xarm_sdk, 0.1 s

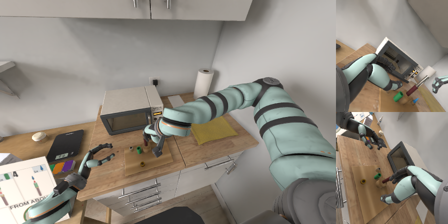R 370 -55 291, -1 -1 -100, 85 52 -2, 44, tips 13 11 105, 18 67 106, 4 67 105. L 405 114 258, 26 -96 -6, -97 -26 0, 34, tips 13 -16 104, 18 -62 106, 4 -62 105. Base. Camera 113 -26 674, 71 -24 -66, -30 -95 2
right.set_servo_cartesian([370.2, -54.8, 290.7, -178.9, 0.3, 121.3])
right.set_gripper_position(466)
right.move_thumb(12.9, 10.6, 104.6)
right.move_index(17.7, 67.3, 105.6)
right.move_middle(3.5, 67.5, 105.4)
left.set_servo_cartesian([404.8, 113.8, 257.7, -179.4, -86.4, -75.5])
left.set_gripper_position(356)
left.move_thumb(12.6, -15.8, 104.4)
left.move_index(18.1, -62.0, 105.7)
left.move_middle(3.5, -62.2, 105.4)
base.move(0.0, 0.0, 0.0)

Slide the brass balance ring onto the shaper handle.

right.set_servo_cartesian([365.2, -29.1, 241.8, -179.2, 0.0, 125.1])
right.set_gripper_position(411)
right.move_thumb(12.9, 13.1, 104.6)
right.move_index(17.7, 64.8, 105.6)
right.move_middle(3.5, 66.4, 105.4)
left.set_servo_cartesian([401.4, 109.8, 249.8, -180.1, -86.3, -74.9])
left.set_gripper_position(349)
left.move_thumb(12.7, -15.2, 104.4)
left.move_index(18.0, -61.6, 105.7)
left.move_middle(3.5, -61.6, 105.5)
